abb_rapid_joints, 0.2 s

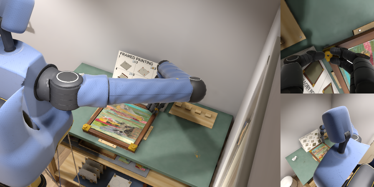R joints 77 54 -105 95 -65 -10 -23, 708 -422 47, -1 0 -100, -89 46 1, 13, tips 0 -18 158, 15 16 161, -15 19 161. Torso joints 924. Base. Camera -650 -860 1571, 66 27 -70, 43 -90 5
MoveAbsJ [77.3,54.4,-105.3,95.3,-65.3,-9.7,-22.6], vmax, fine, tool0;
g_MoveTo 12.8;
Set_thumb [0.0,-17.9,157.9];
Set_index [15.2,16.1,160.6];
Set_middle [-15.2,18.7,160.8];
Set_torso [924.3];
Set_base [0.0,0.0,0.0];

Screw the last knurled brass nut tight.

MoveAbsJ [75.6,54.6,-102.7,94.8,-66.3,-10.2,1.6], vmax, fine, tool0;
g_MoveTo 0.0;
Set_thumb [0.0,-13.1,155.6];
Set_index [15.2,9.4,157.3];
Set_middle [-15.2,10.1,156.7];
Set_base [0.1,0.0,0.0];
